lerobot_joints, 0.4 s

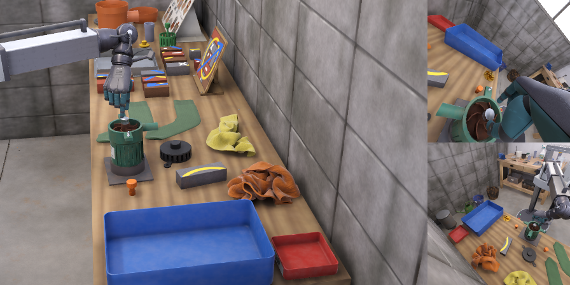R joints -35 91 255 -30 -114 122, 657 311 215, -1 0 -100, -7 -100 0, 22, tips 15 19 122, 15 76 123, 6 37 87, -9 32 79, -18 32 70. Torso joints 699. Base. Camera 982 -1387 990, -2 89 -46, 100 3 1
{"j1.pos": -34.9, "j2.pos": 91.3, "j3.pos": 254.9, "j4.pos": -30.1, "j5.pos": -113.6, "j6.pos": 122.2, "grip.pos": 24, "thumb_x.pos": 15.0, "thumb_y.pos": 19.0, "thumb_z.pos": 122.0, "index_x.pos": 15.0, "index_y.pos": 75.8, "index_z.pos": 123.2, "middle_x.pos": 6.2, "middle_y.pos": 36.5, "middle_z.pos": 86.7, "ring_x.pos": -8.9, "ring_y.pos": 31.9, "ring_z.pos": 78.6, "little_x.pos": -18.1, "little_y.pos": 31.8, "little_z.pos": 70.4, "t1.pos": 699.5, "forward.pos": 0.0, "left.pos": 0.0, "turn_left.pos": 0.0}

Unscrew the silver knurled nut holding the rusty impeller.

{"j1.pos": -34.7, "j2.pos": 89.9, "j3.pos": 261.1, "j4.pos": -29.2, "j5.pos": -113.9, "j6.pos": 124.9, "grip.pos": 24, "thumb_x.pos": 14.9, "thumb_y.pos": 18.9, "thumb_z.pos": 122.0, "index_x.pos": 15.2, "index_y.pos": 75.8, "index_z.pos": 123.2, "middle_x.pos": 6.2, "middle_y.pos": 36.7, "middle_z.pos": 86.8, "ring_x.pos": -8.9, "ring_y.pos": 31.8, "ring_z.pos": 77.9, "little_x.pos": -17.8, "little_y.pos": 32.1, "little_z.pos": 71.1, "t1.pos": 699.5, "forward.pos": 0.0, "left.pos": -0.1, "turn_left.pos": 0.0}
